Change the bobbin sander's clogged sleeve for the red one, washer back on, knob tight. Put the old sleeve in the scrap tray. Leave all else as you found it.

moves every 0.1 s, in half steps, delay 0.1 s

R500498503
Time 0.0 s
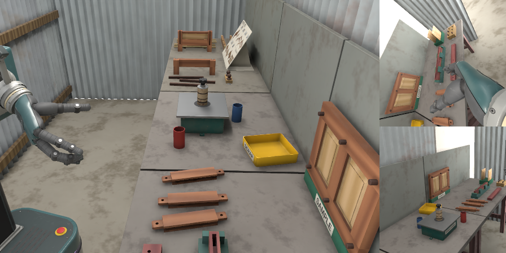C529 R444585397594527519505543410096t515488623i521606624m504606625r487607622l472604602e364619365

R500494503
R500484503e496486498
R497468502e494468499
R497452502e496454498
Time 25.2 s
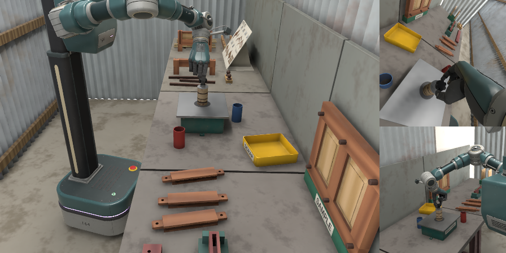C529 R514613545500600500513500401018t516523624i515569625m506544574r490540566l478539560e460533510

R500498503500388500500t501515497i502485496
R500498503500390500500m500500497r500500497l501500497e444486430
R498498501499390498500t500515496i502485496m500500497r500500497l501501497
R498498501499390498500m500500497e433502426
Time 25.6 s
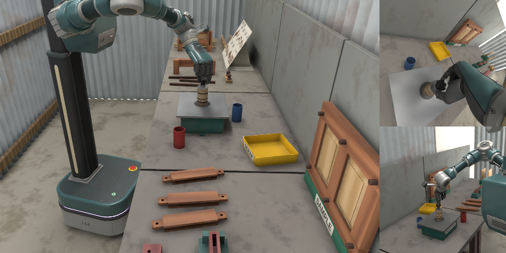C529 R514613545499600500578501438016t516525624i516568625m506544571r490540563l479539556e449530496

R498500501500388500500m500500497r500500497l500500498
R498498501500392500500t500514497m500500497r500501497l500500498e440510442
R498500501500408500500e458498465
R498500501500424500500m500500497r500501498l500501498
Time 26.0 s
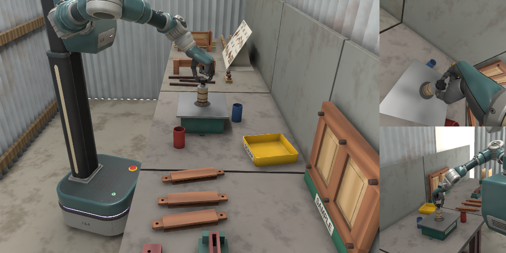C529 R514613545499600500600501509015t516526624i515568625m506544567r490540559l479540553e438531485

R498500501500434500500e484498489
R500500500503438500500e489526483
R501498502503440500500m500501498r500501499l500501499e491560472
R500498500501440502500e494592466
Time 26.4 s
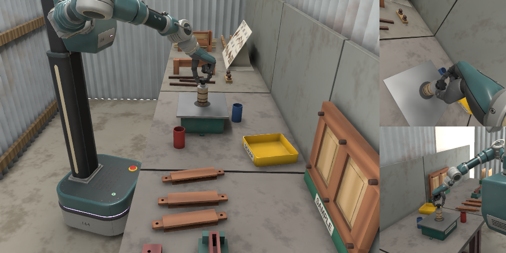C529 R514613545500600500585500552016t516526624i515568625m507544564r490541557l479541552e435535481

R498500501500436500500e500602474
R498500501500426500500r499501499e511608489
R498500501500412500500
R498500501500400500500
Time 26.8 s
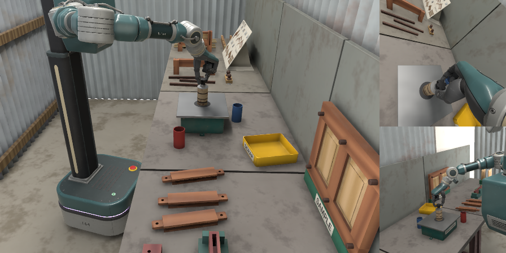C529 R514613545499600500552500585016t516526624i515568625m507545563r490542556l478541551e437554479

R498500501499392498500
R498500501499390498500
R498500501500388500500
R498500501498388501500e577496584
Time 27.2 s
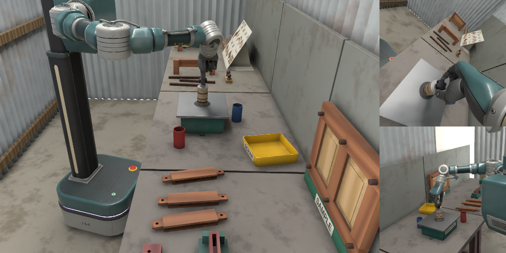C529 R514613545500600500491500600016t516526624i515568625m507545563r490542556l478541551e447560486

R498500501497388500500
R498498501497388500500e565484591
R498500501498388501500
R497500502497388500500
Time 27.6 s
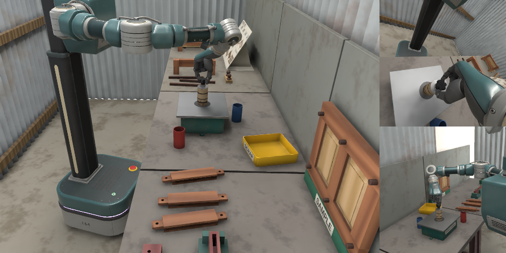C529 R514613545500600501418499558016t516526624i515568625m507545563r490542556l478541551e463559507

R497500502499388498500
R498498501499414498500e519452548
R498498501497456500500
hold
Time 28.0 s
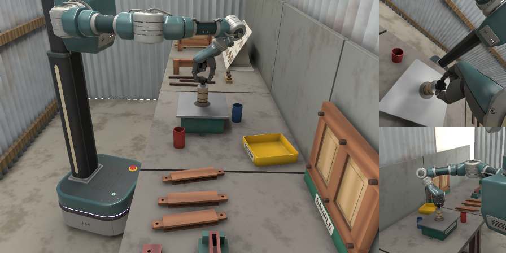C529 R514612545500600501400500496016t516525624i515568625m507545563r490542556l478541551e467552516

hold
hold
Rt500506499i501493499
Rt501500500i501500500
R498498501500502500500t500499500i500501500
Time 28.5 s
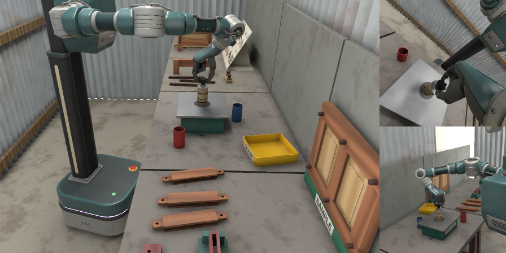C529 R514612545500600500400500494017t515524624i515569625m507545563r490542556l478541551e467552516

Rt500498500i500501500
R497500502500504500500t500498500i500502500
R498500504500508500500t500497500i500503500
R498498504500526500500t500495500i500506500m500499505r500498503l501498502
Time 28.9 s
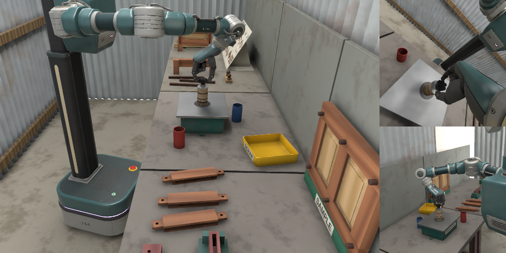C529 R514613545500600500400500497021t515522624i515571625m507545563r490542556l478541551e467553516

R500498503500546500500i500504500m500498507r500498506l501498505
R497500500500574500500m500498508r500498506l501498505e486508465
R497500500500596500500i500501500m500500506r500500503l500499502
R497498500500610500500m500501504r500500502l500500502
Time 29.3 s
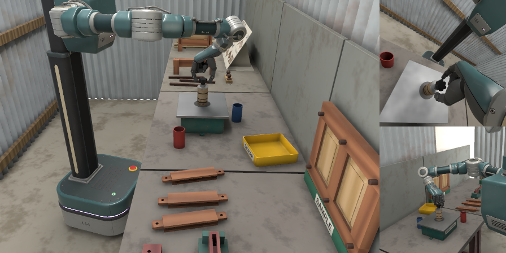C529 R514613545500600500409500542026t515518624i515576625m507543571r490540562l479539556e464554509

R498498501502612499500r500500502e448502416
R500498503502612499500
R498498504500612500500m500500501r500500502l501500502e431488417
R498498504502612499500r500500502
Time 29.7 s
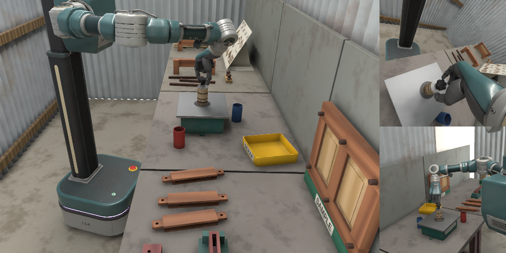C529 R514613545499600499465500594027t515518624i515576625m506544574r490540564l478539558e453554492

R497498502502612499500e426476430
R498498501502610499500l500500501
R498498504502606499500e444450463
R498498504500594497500
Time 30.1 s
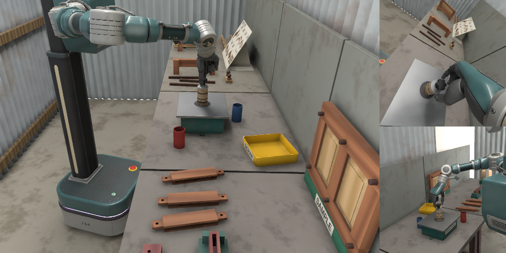C529 R514613545499600500539501592027t515518624i515576625m506544574r490540566l479539559e439547481

R498498504500584497500
R499500506502576499500e490408523
R499498506502568499500
R500498503500560500500e506426538
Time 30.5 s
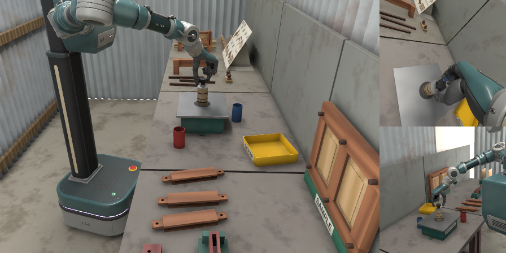C529 R514613545500600500580500560027t515518624i515576625m506544574r490540566l478539559e436529484

R497498502501556502500e506474518
R498500501501556502500e506512498
R498500501500570500500e512546486
R500500500499588498500e525558493
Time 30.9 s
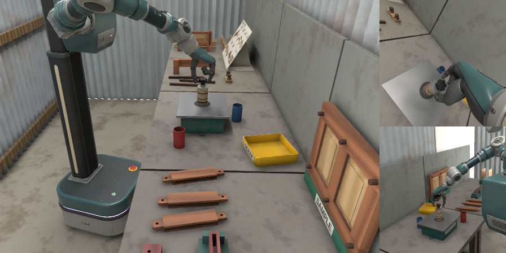C529 R513613545499600500597501523027t515518624i515576625m506544574r490540566l478539559e437528485

R501498502499602498500
R501498504500608500500
R499498506500612500500e568494569
R498500504500612500500
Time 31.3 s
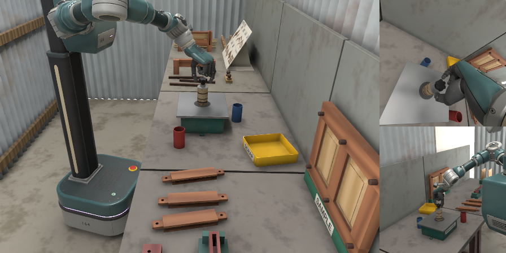C529 R514613545499600501588501453027t515518624i515576625m506544574r490540566l478539559e447533492

R500498503500612500500e565502578
R497500502500612503500e561506579
R497500502500612503500e554504580
R496500505500612503500
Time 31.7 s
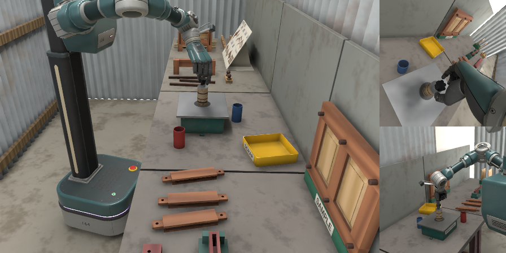C529 R514612545500600501530501405027t515518624i515576625m506544574r490540566l478539559e459533507

R498500504500612500500
R498500504500612500500e533536550
R497500502500584503500
R497498502500542503500
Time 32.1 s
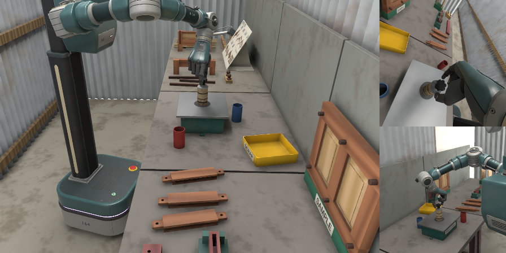C529 R514613545500600500460500409027t515518624i515576625m506544574r490540566l478539559e465539517

hold
hold
hold
hold
R500500503t500501500
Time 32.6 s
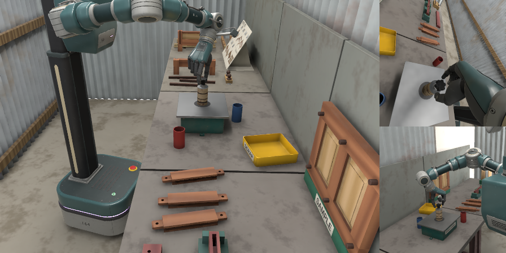C529 R514612545499600500455500410027t515518624i515576625m506544574r490540566l478539559e466539518

Rt500505500i500495500
hold
R498498501499498498500t500505500i500495500
Rt500504500i500495500
R498498501500496500500t500504500i500495500
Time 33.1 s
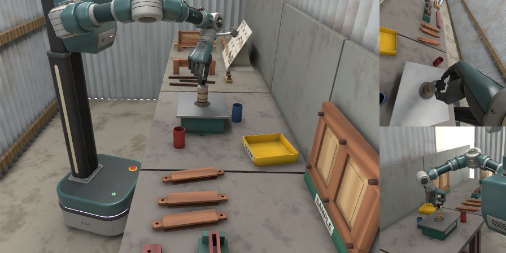C529 R514612545500600500456500410019t515523625i515570625m507544574r490540566l478539559e466539518

R500500503500492500500t500499500i500495500
R500500503500476500500t500503499i500497499
R498498501500454500500t500509498i501492498m500500498r500500499l500500499
R500498503500424500500t501515496i502487496m500500497r500500497l501500497e481476472
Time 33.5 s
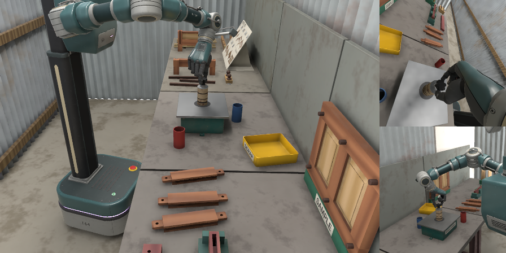C529 R514612545499600500472500404017t515524624i515568625m507544574r490540566l478539559e465538516

R500498503499404498500t500509498i501492498m500500497
R500496503499392498500t500506499i501494499m500500497r500500497l501501497e463466448
R500496500500390500500i501493499m500500497r500500497l501501497
R501496502500388500500m500500497e446478430
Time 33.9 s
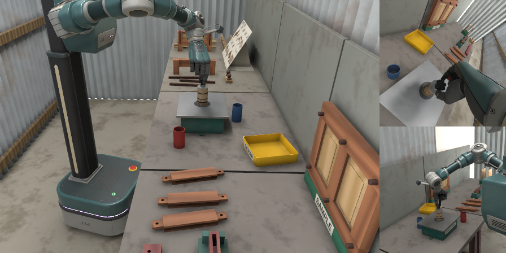C529 R514612545499600500541500409017t515524624i515569625m507544570r490540562l479540555e458532506

R500498503500390500500t500508498i501491498m500500497r500500497l500500498
R500496503499390498500t501507499i501494499m500500497l500500498e436498423
R500496503500390500500m500500497r500501498l500501498
R500496503500388500500t500508498i501493498e432512428
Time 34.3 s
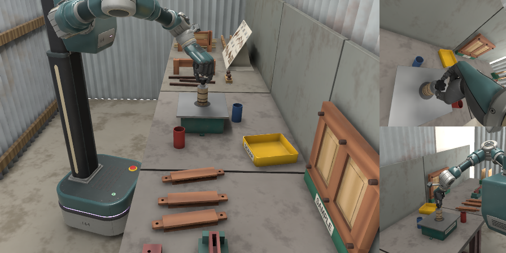C529 R514612545499600500593501463017t515524624i515568626m507544566r490540559l479540553e446531491

R500496503502392499500t500509498i501491498m500501498r500501499l500501499e438510442
R498496504502406499500t500511497i502489497m500501498r500501498l500501499e456498466
R497496502500422500500t500512497i502487497e471490482
R498496504500432500500t500513497i502486496r500501499
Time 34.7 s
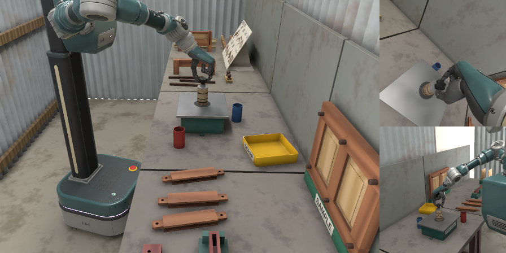C529 R514612545499600500596501528016t515525624i515568625m507545563r490541557l478542552e436531484

R498496504502434499500t500514497i502484496r500501499e487530480
R500496503502434499500e488568469
R498496501500434500500r499501499e497594470
R497496502500430500500t502515496e508606481
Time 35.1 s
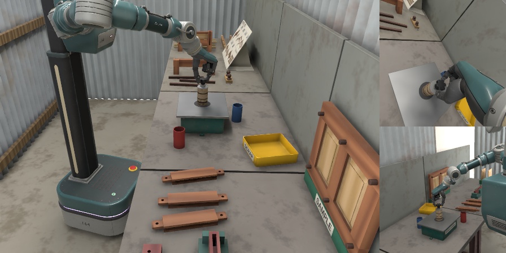C529 R514612545500600500575500567016t515525624i515568625m507545563r490542556l478542551e435542479

R497496502500420500500e520608497
R497496500500408500500
R497496502499398498500t500509498i502488497m500500499
R497496502499390498500t500506499i502490498l500500499
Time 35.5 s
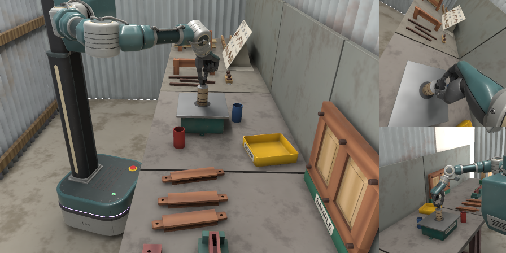C529 R514612545499600500524500597016t515526624i514569626m507545563r490543556l478542551e441558481

R497496502499388498500t500508498i502488497
R498496501500388500500t500505499i502492498e582506581
R497496502498388501500m500500501r500500501l501500501e577486587
R496494501497388500500
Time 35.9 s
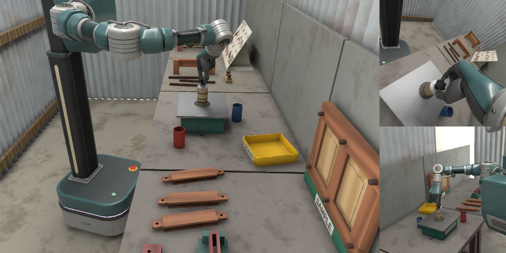C529 R514612545500600501450499586017t515525624i515569626m507545562r490543556l478542551e455560495

R496494501497388500500t501505499e562486591
R498494501497388500500m500500501
R498496501497388500500t501507498i501491498e542464581
R497498502498392501500t500508498i501491498e530452568
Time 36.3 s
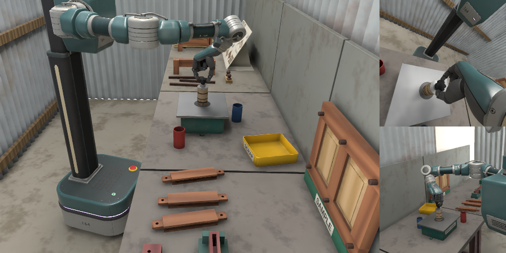C529 R514611545500600501407500536016t516525624i516567625m507545564r490543557l478542552e463558507

R498498501498426501500t500509498i501491498m500500499r500500499
Rt500510498i501490498
Rt500512497i501489497l500500499
Rt500506499i501493498
